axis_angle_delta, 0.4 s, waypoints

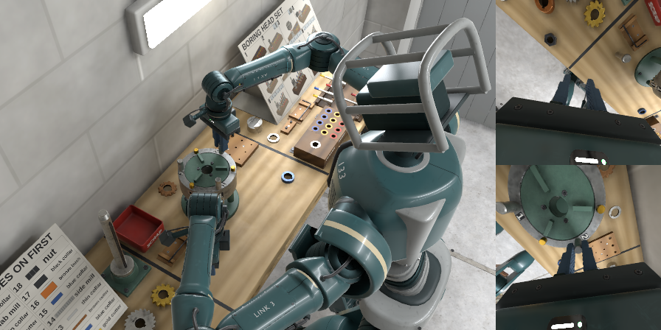R 506 -59 181, 0 0 -100, 96 -27 0, 14. L 314 270 199, 0 0 -100, 52 -85 0, 30. Base. Camera -70 725 1219, 35 -55 -76, -85 -53 0

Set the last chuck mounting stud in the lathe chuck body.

right position: 0.0 0.0 0.2; gripper: 2.9
left position: 0.0 0.0 0.0
base: 0.0 0.0 0.0
